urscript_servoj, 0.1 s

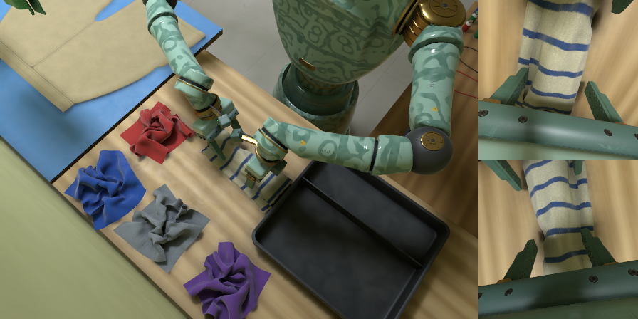R joints 86 26 -82 93 108 -74 -6, 527 11 43, -1 52 -86, 100 0 -1, 67. L joints 102 32 -99 98 116 -91 2, 528 120 38, 0 -8 -100, -100 0 0, 86. Torso joints 213. Base. Camera 856 304 933, -32 -26 -91, -65 76 1
servoj([1.5068, 0.4464, -1.4360, 1.6300, 1.8921, -1.2852, -0.1029]) # right
rq_move(99) # right
servoj([1.7740, 0.5648, -1.7214, 1.7084, 2.0162, -1.5861, 0.0398]) # left
rq_move(55) # left
set_torso([0.213])
set_base([0.000, 0.000, 0.0000])

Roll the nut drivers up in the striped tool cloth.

servoj([1.4960, 0.4441, -1.4392, 1.6303, 1.8778, -1.2763, -0.1037]) # right
servoj([1.7612, 0.5635, -1.7214, 1.7007, 2.0018, -1.5776, 0.0306]) # left
set_base([0.000, 0.000, 0.0001])
